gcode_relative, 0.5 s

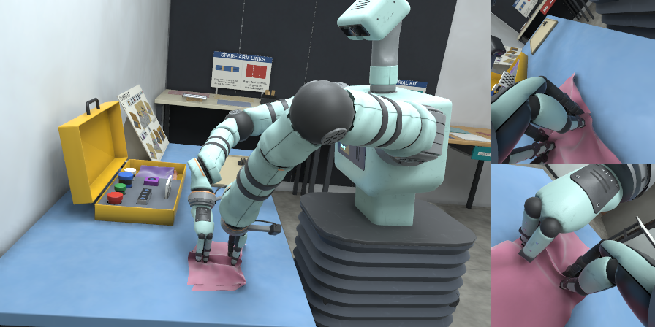R 459 127 14, 0 0 -100, 5 100 0, 0, tips 13 31 105, 18 42 106, 3 42 105. L 387 129 14, 0 0 -100, 4 100 0, 0, tips 10 -30 105, 16 -40 105, 3 -42 105. Base. Camera 521 972 488, -15 -95 -28, -99 13 11

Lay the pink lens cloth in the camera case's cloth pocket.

T1 G91 G1 X0.7 Y-0.1 Z22.0 A0.0 B-0.3 C0.0 S0.0
T2 G91 G1 X0.5 Y0.0 Z21.1 A0.2 B0.0 C-0.2 S0.0
